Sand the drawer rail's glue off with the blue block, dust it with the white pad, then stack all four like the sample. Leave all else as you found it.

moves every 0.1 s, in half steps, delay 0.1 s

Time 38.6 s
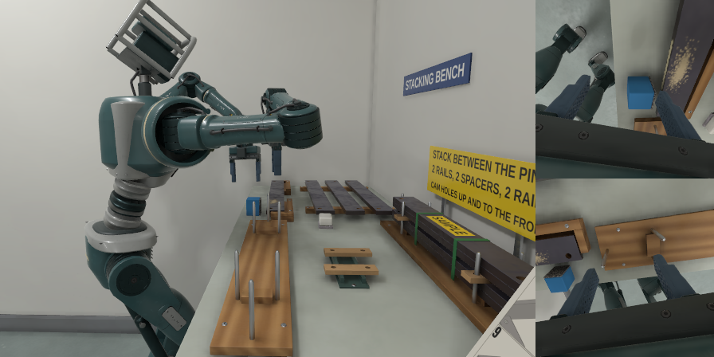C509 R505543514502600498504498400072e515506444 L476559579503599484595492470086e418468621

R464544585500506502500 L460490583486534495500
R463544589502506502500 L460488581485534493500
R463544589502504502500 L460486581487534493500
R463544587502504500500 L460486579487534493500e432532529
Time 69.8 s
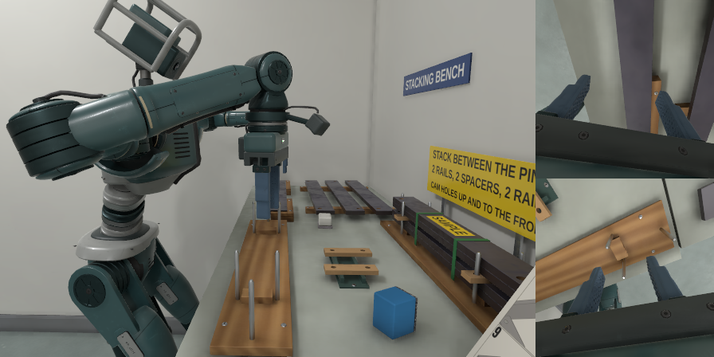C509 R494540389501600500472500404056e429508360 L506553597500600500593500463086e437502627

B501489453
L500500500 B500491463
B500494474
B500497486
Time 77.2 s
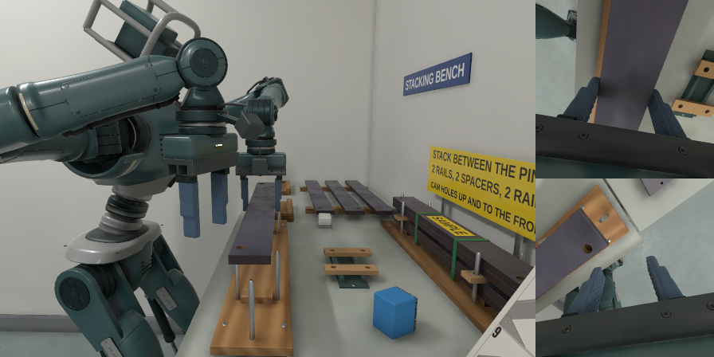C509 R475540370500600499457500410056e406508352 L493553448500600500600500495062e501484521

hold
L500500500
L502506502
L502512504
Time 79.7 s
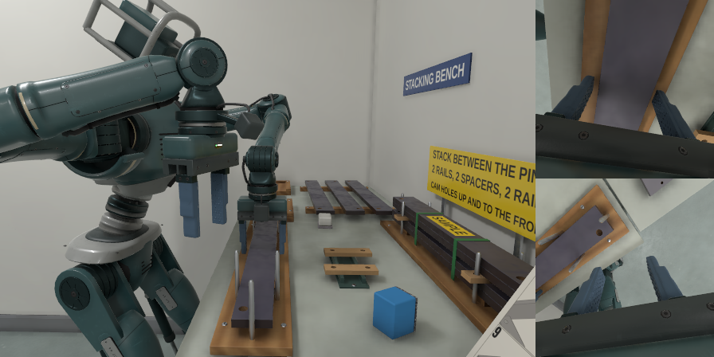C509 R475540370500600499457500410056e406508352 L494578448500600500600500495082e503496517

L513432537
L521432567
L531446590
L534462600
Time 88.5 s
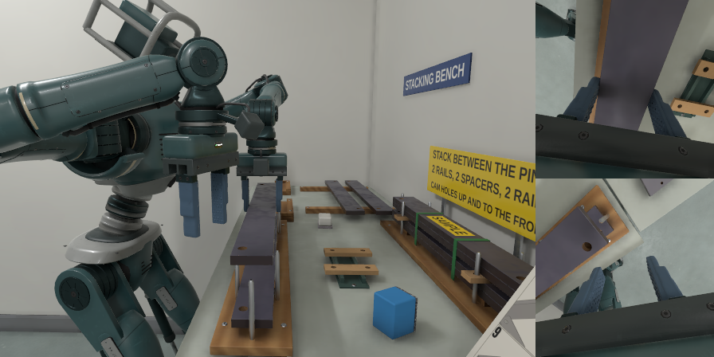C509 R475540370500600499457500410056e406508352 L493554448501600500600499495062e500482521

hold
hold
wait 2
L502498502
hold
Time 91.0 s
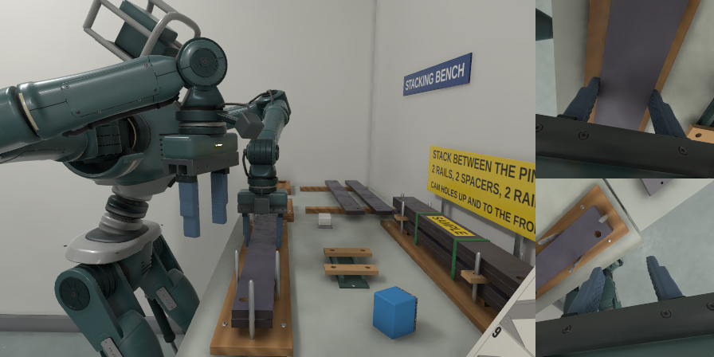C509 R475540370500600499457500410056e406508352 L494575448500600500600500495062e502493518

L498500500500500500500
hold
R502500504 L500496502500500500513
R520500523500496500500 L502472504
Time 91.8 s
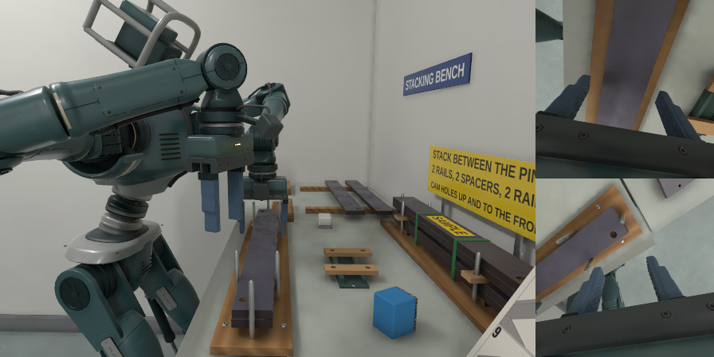C509 R482541378501600499460500408056e416508352 L494565452500600500600500496086e502487523

R573524587500490500500 L506462606500488502500
R571532585500488500500 L504472610502488502500
R571538583500488500500 L507476614502486500500
R568540581500488498500e587506539 L507480612500486500500
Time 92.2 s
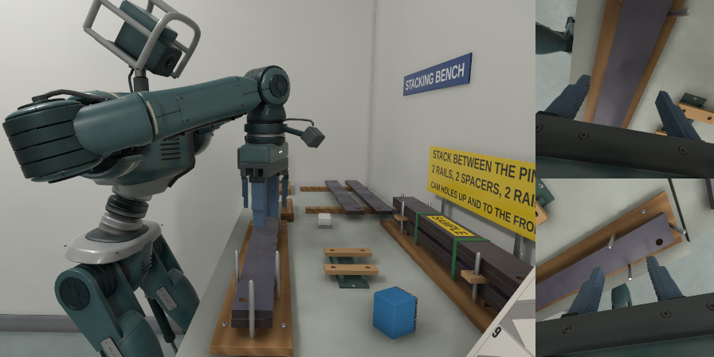C509 R498545397500600499469499405056e438509357 L495556473500600500600500505086e502479545

R568540581500490498500e584506546 L507482612500488502500
R571540583502490498500e582508552 L507486614502488502500
R568542581502488500500 L507492614502488500500e452510612
R570540581500488498500 L507496616502486500500e442516613
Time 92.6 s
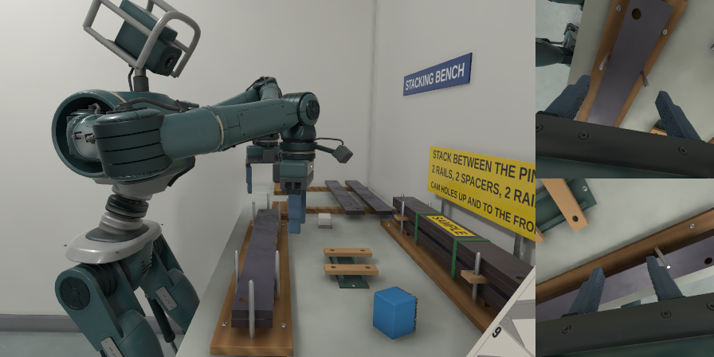C509 R513554414500600500476500403056e456510367 L497552497500600500599500514086e496478570

R569540583500488498500 L507498616502486500500e436526611
R568542581500488498500 L507502614500488502500e430540606
R570542581500488498500 L509504614500488502500e421548600
R570540581500488498500 L509506614502488500500
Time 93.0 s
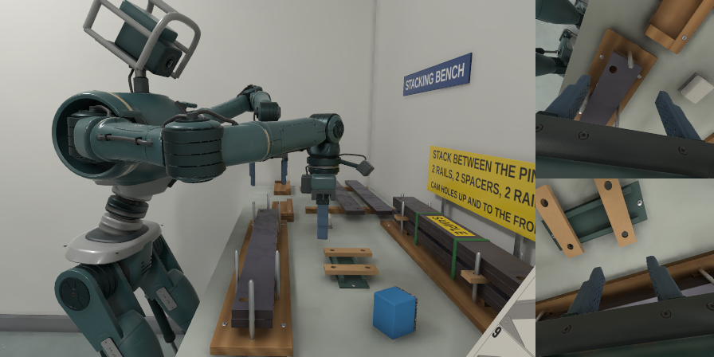C509 R528563432500600500485500401056e472514383 L498551522500600500597500524086e482484595

R566538577500490498500 L509506614502488500500
R559534568500490498500 L509504616502486500500
R546526553500492498500 L509504616502486500500
R526514528 L509504614502488500500
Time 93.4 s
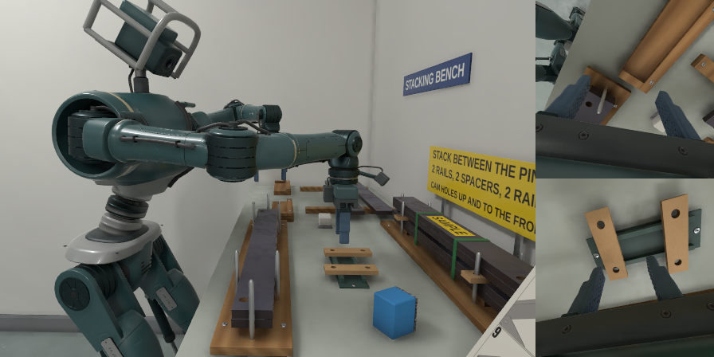C509 R542571448500600499493499400056e483517403 L500552546500600499594500533086e463498612

L509504616502488500500
L509504616502486500500
R500498498502500500500 L509504616502486500500
L511506617502488500500
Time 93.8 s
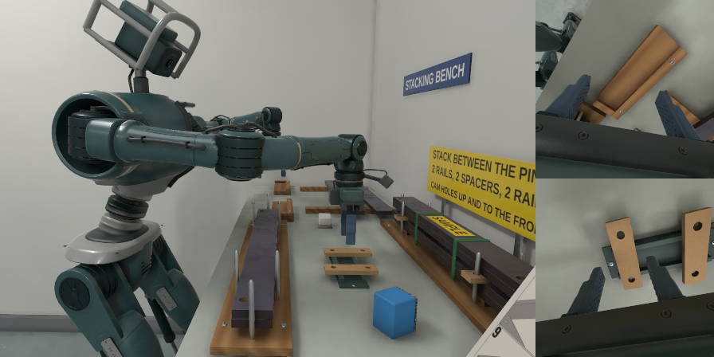C509 R545573452501600499495499400056e485518408 L501553570501600499591500542086e445513619

L511504617502488500500
L509504616502486502500
L509504618504486502500
L511504617504488500500
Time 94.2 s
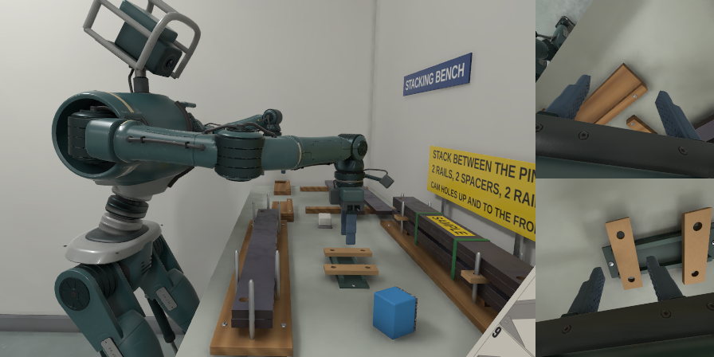C509 R545573452501600500495500400056e484518408 L503554595500600499587501550086e435520620

L509504618502488500500
L509504618502486500500
L509502616502486500500e506500500
L510502600502490500500
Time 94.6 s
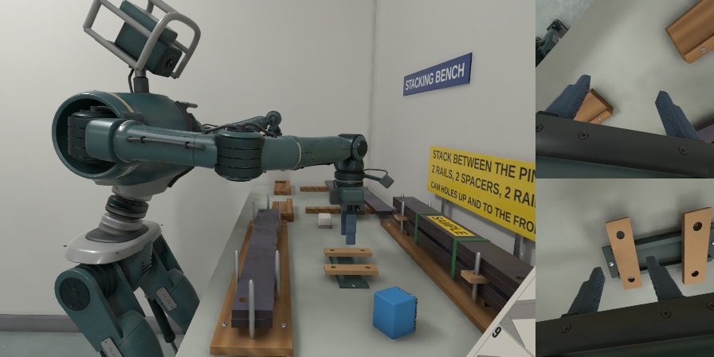C509 R545573452501600500495500400056e484518408 L505555619500600499581501558086e432520620

L508502578502492500500
L505500544
L503498516
hold
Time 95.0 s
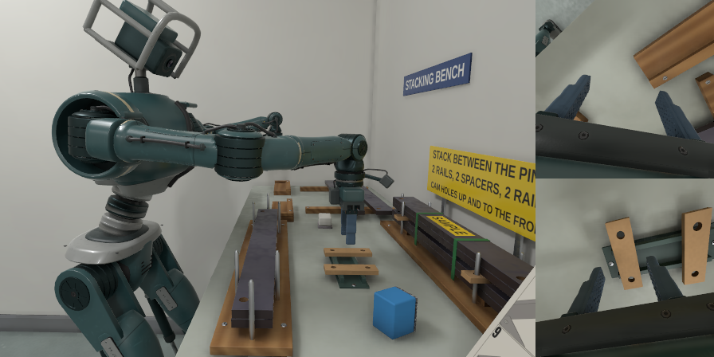C509 R545573452501600500495500400056e484518408 L506556635500600499578501563086e434519620

hold
R500522498500500500490
R500540498
R500544498
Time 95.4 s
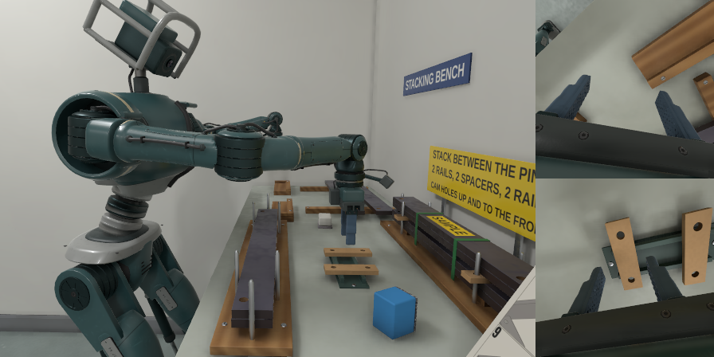C509 R545575452501600500495500400050e484518408 L506556635500600500578500563086e434519620

R500532500
R500518500
hold
hold
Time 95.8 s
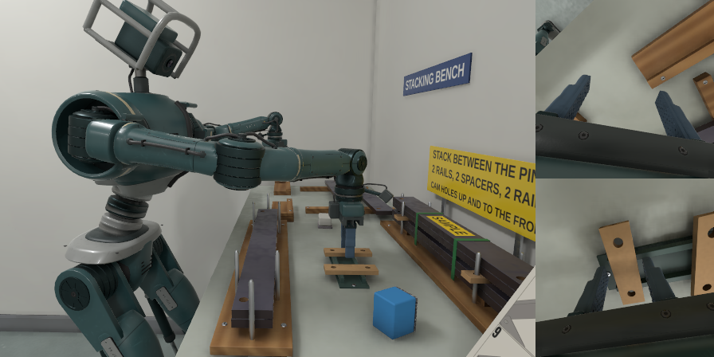C509 R545582452501600500495500400046e484522408 L506556635500600500578500563086e434519620

R500500500500500500480
hold
hold
hold
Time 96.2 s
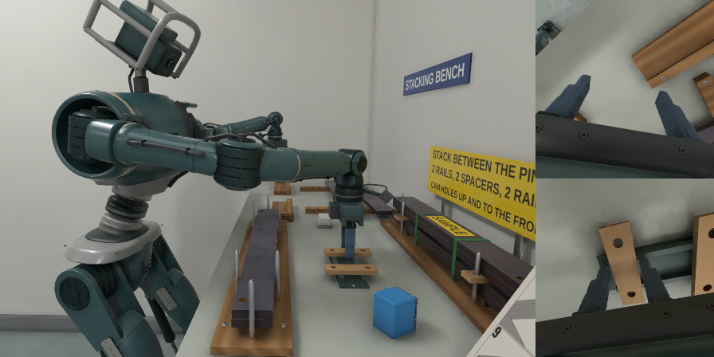C509 R545582452501600500495500400034e484522408 L506556635500600500578500563086e434519620

hold
hold
R500500500500500500492
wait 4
R498476502500500500490
R492452507
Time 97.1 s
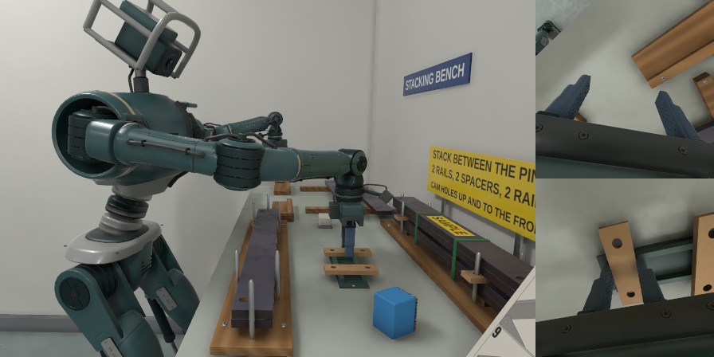C509 R545582452501600500495500400031e484522408 L506556635500600500578500563086e434519620

R472440522 L500500500
R451440542
R436446555
R430456560498500502500
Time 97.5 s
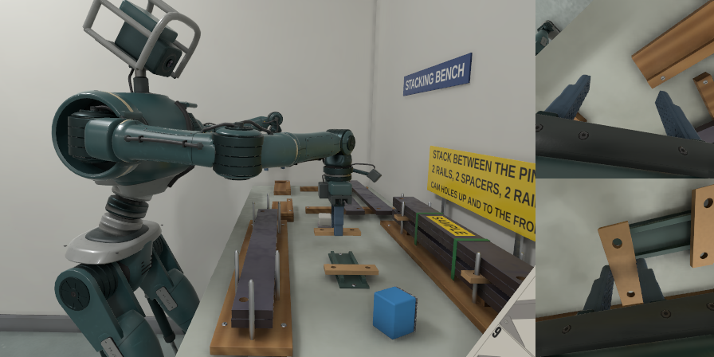C509 R538569458502600500495500400031e484517406 L506556635500600500578500563086e434519620

R429460562
R429460562
R427460562
R429462562
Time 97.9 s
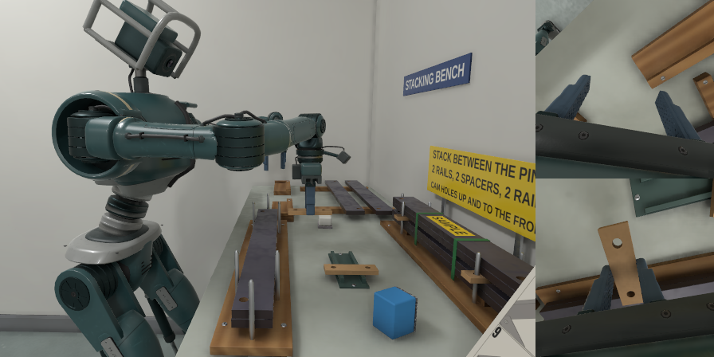C509 R523560471501600499495499400031e485513407 L506556635500600500578500563086e434519620

R429466564
R425472564
R425482564
R429494562500500502500
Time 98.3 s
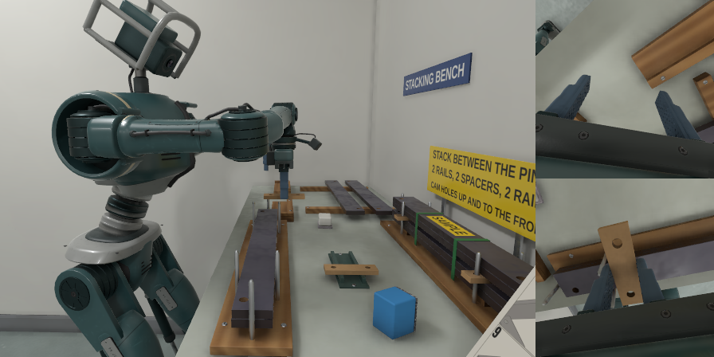C509 R507553485502600499495500400031e486509413 L506556635500600500578500563086e434519620

R444510548
R464522531
R483520515
hold
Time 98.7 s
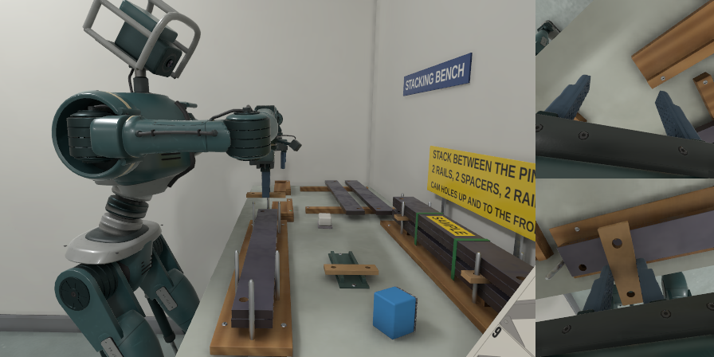C509 R497555494501600499495499400031e488510421 L506556635500600500578500563086e434519620

hold
hold
R504502500
R508506501500500498500
R506514504
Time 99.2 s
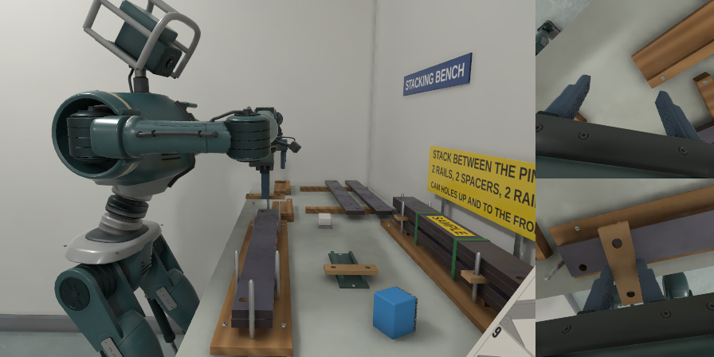C509 R497556495501600500495500400031e488511421 L506556635500600500578500563086e434519620

R500522502
R500526500
R500532500
R500542500
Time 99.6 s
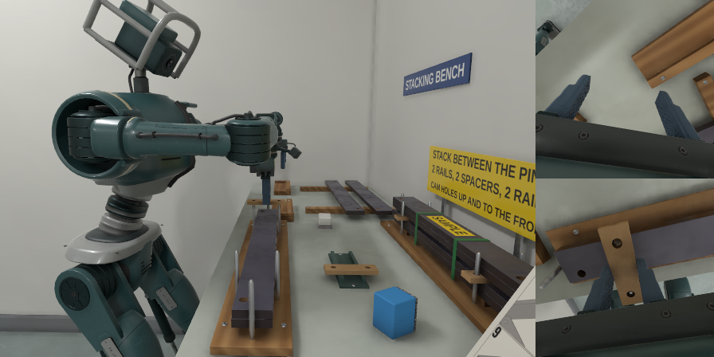C509 R498561495502600500495500400031e488513421 L506556635500600500578500563086e434519620

R500548500
R500542500
R500528500
R500514500
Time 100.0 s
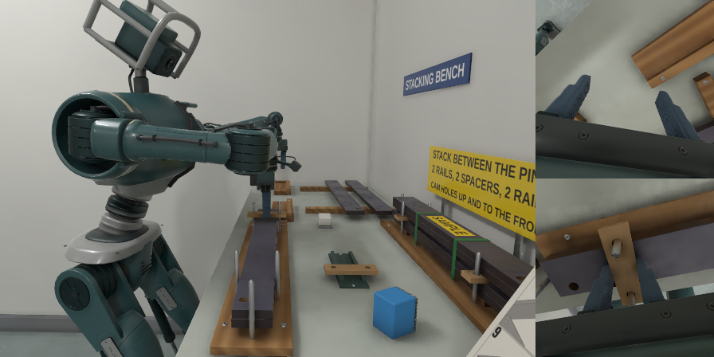C509 R498570495502600499495500400031e487517421 L506556635500600500578500563086e434519620

hold
hold
R500500500500500500512
hold
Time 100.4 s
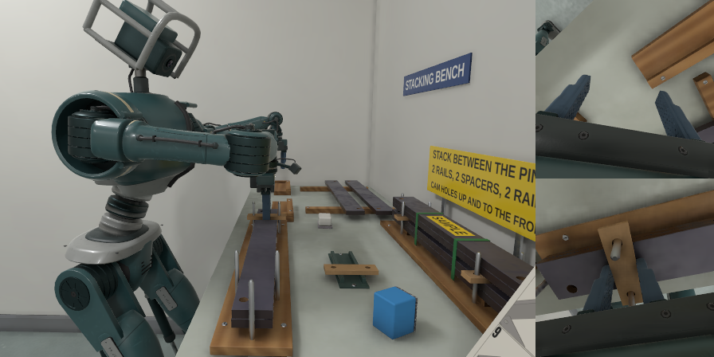C509 R498571495501600500495500400032e487518421 L506556635500600500578500563086e434519620

hold
R500500500
R500486500500500500513
R500458500
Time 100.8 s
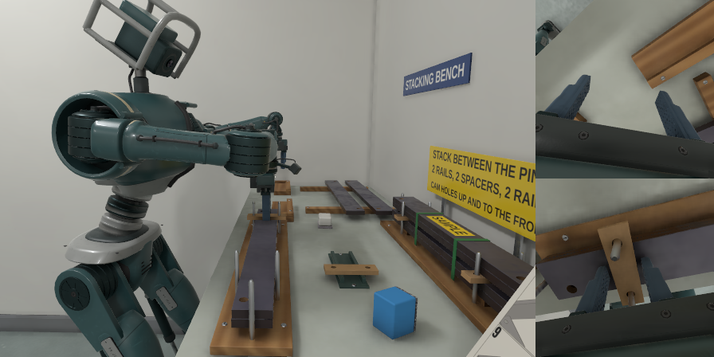C509 R498571495501600500495500400047e487518421 L506556635500600500578500563086e434519620

R505432492
R514416479
R531428454
R549462428
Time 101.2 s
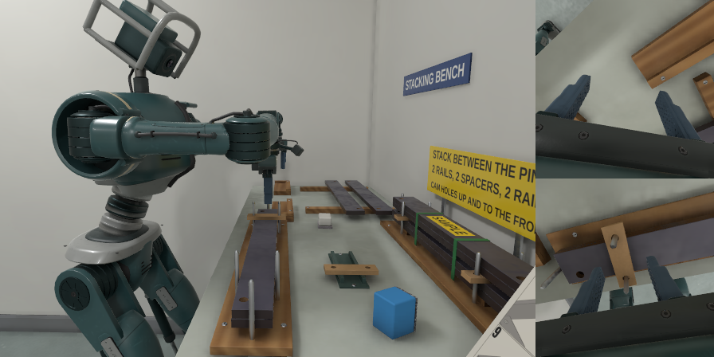C509 R500556492502600500495500400056e487512420 L506556635500600500578500563086e434519620

R557496411
R559516409
R559526411
R559532411
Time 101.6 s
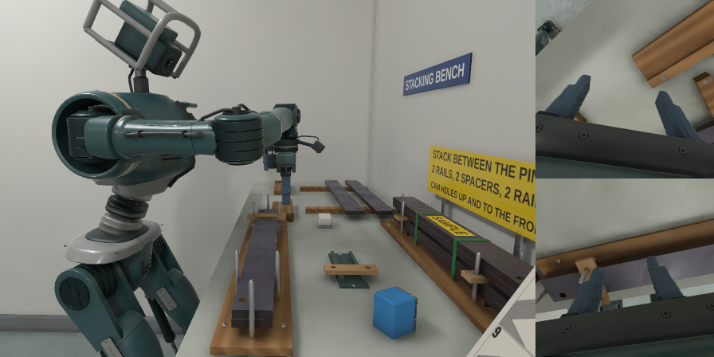C509 R512556473501600500495500400056e484510406 L506556635500600500578500563086e434519620

R559534409
R557534411
R557534411
R559534411
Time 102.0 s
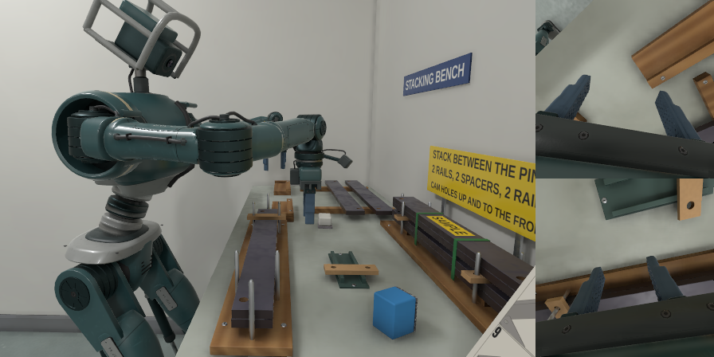C509 R524563454501600500495500400056e480514395 L506556635500600500578500563086e434519620

R559536411
R559536411
R554530420
R543524432
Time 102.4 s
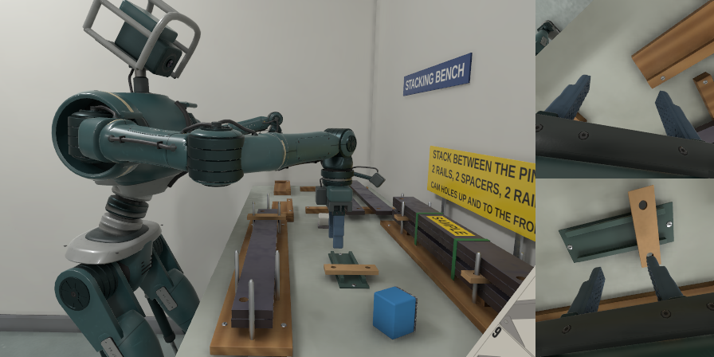C509 R536570435500600499495499400056e477516390 L506556635500600500578500563086e434519620

R531516456
R515508481
hold
hold
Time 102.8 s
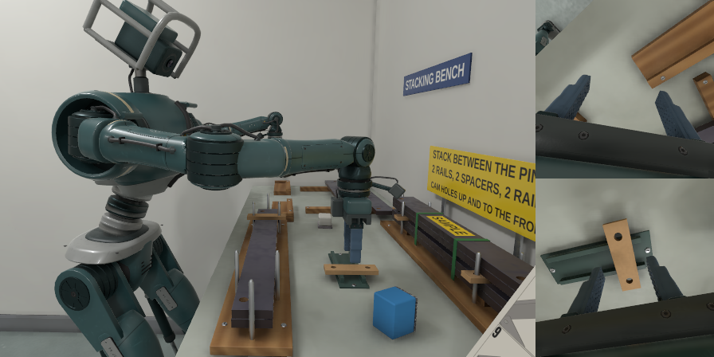C509 R541573427500600499495500400056e476518390 L506556635500600500578500563086e434519620

hold
hold
R498518502502500500490
R498538502
R498544500
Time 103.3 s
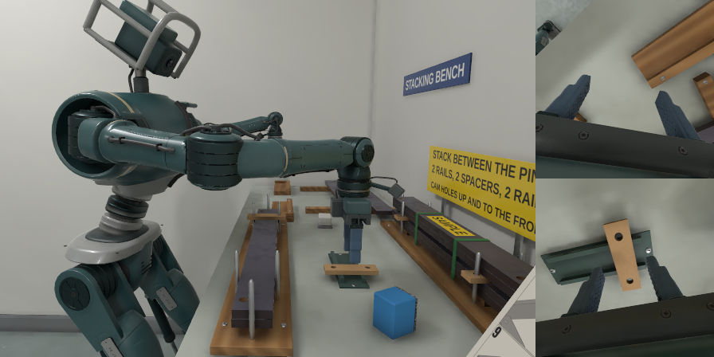C509 R541575427501600500495500400056e476518389 L506556635500600500578500563086e434519620

R500534500
R500518500
hold
R500500500
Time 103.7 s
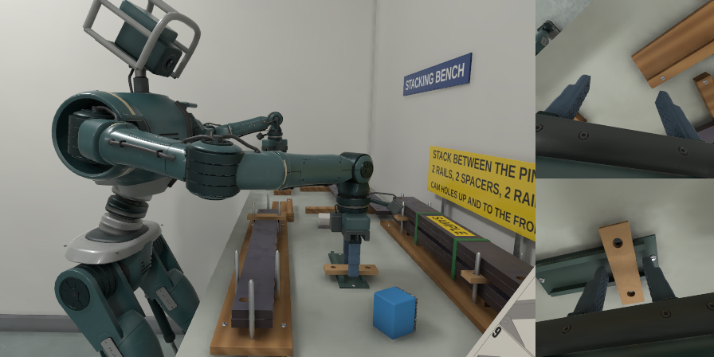C509 R541582427501600500495500400046e476522390 L506556635500600500578500563086e434519620

R500500500500502500480
hold
hold
hold
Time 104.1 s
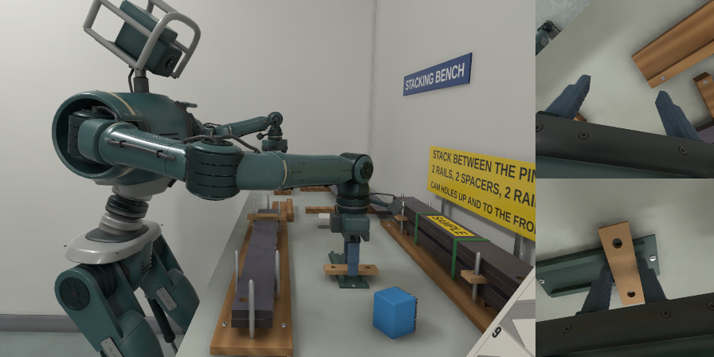C509 R541582427501600500494500400032e476522390 L506556635500600500578500563086e434519620

hold
hold
R498474498500498500490
R490446495500498500490
R467432483500500500490
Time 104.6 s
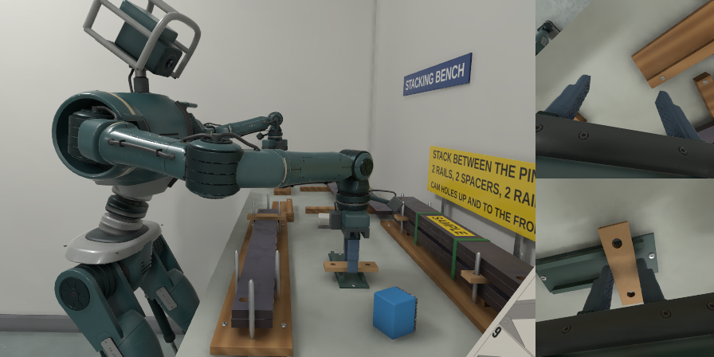C509 R541578427501600500495500400031e476521389 L506556635500600500578500563086e434519620

R443434468
R427438458
R420446454
R416448452
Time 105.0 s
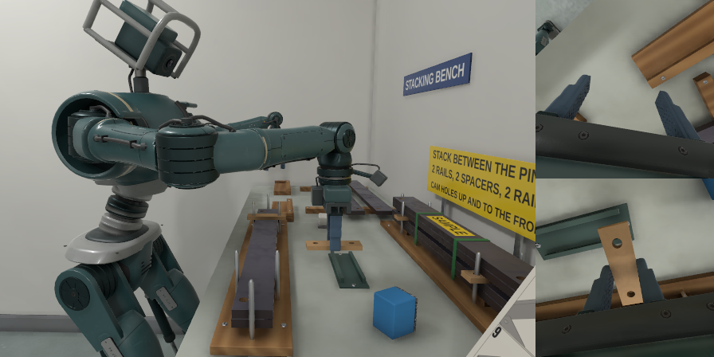C509 R528565420501600500495500400031e468515379 L506556635500600500578500563086e434519620

R414450452
R412456451
R412464451
R408478449
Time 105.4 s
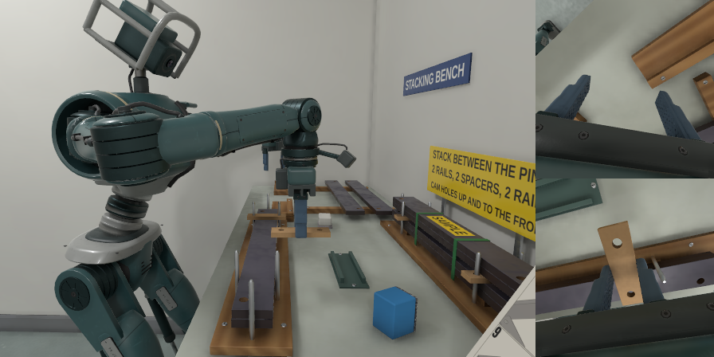C509 R510555410502600500495500400031e454511365 L506556635500600500578500563086e434519620

R412492451
R429512459
R454524473
R479518488
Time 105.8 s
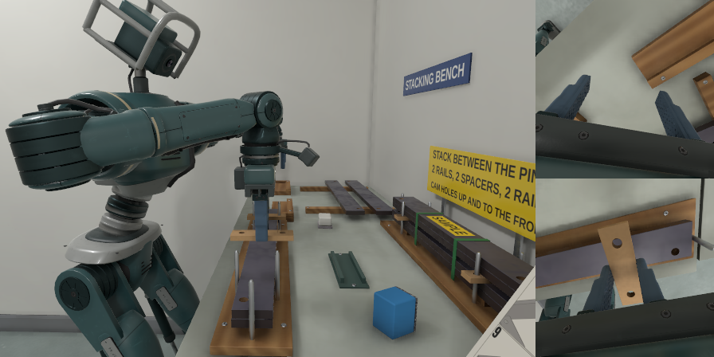C509 R493554400501600500495500400031e435511356 L506556635500600500578500563086e434519620

hold
R500502500
hold
hold
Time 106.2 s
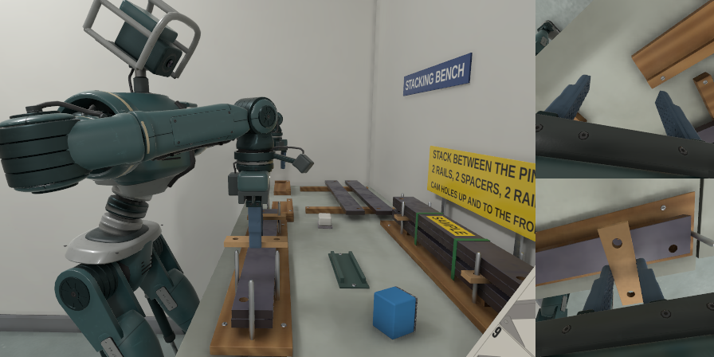C509 R492556399501600500495500400031e432512355 L506556635500600500578500563086e434519620

hold
R502510500
R502522500
R502528500
R500530500
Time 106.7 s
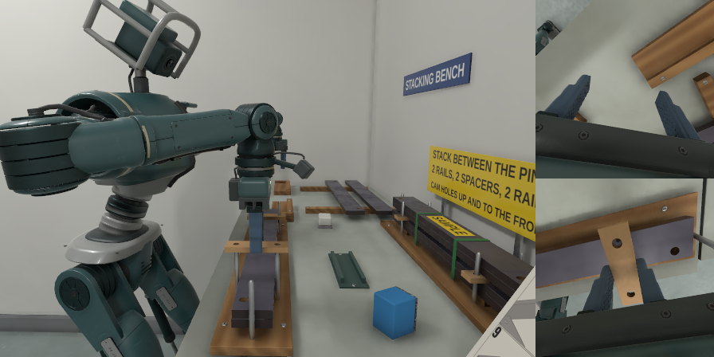C509 R492559399501600500495500400031e432512355 L506556635500600500578500563086e434519620

R500542498
R500552500
R500546500
R500530500
